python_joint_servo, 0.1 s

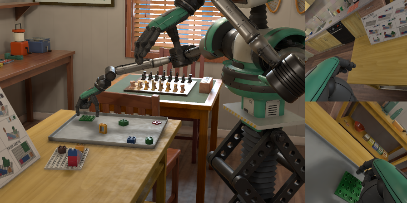R joints 38 65 -43 61 64 -40 17, 531 -599 30, 0 -1 -100, 92 -39 1, 51, tips 15 2 124, 15 92 125, 6 43 74, -10 40 66, -22 39 60. L joints 85 62 -40 109 75 -104 36, 460 291 440, 0 0 -100, -100 0 0, 96, tips 15 12 123, 21 -106 124, 4 -106 125, -13 -107 122, -28 -104 102. Torso joints 327. Base. Camera 806 1405 637, -27 -93 -26, -96 28 2
right.servo_j([0.668, 1.142, -0.748, 1.062, 1.112, -0.701, 0.297])
right.gripper.move(0.051)
right.move_thumb(0.015, 0.002, 0.124)
right.move_index(0.015, 0.092, 0.125)
right.move_middle(0.006, 0.043, 0.074)
right.move_ring(-0.010, 0.040, 0.066)
right.move_little(-0.022, 0.039, 0.060)
left.servo_j([1.492, 1.087, -0.704, 1.898, 1.301, -1.817, 0.630])
left.gripper.move(0.096)
left.move_thumb(0.015, 0.012, 0.123)
left.move_index(0.021, -0.106, 0.124)
left.move_middle(0.004, -0.106, 0.125)
left.move_ring(-0.013, -0.107, 0.122)
left.move_little(-0.028, -0.104, 0.102)
torso.move(0.327)
base.move(0.000, 0.000, 0.000)

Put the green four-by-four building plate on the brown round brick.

right.servo_j([0.665, 1.116, -0.751, 1.028, 1.106, -0.679, 0.286])
right.gripper.move(0.048)
right.move_thumb(0.015, 0.004, 0.124)
right.move_index(0.015, 0.088, 0.122)
right.move_little(-0.021, 0.039, 0.059)
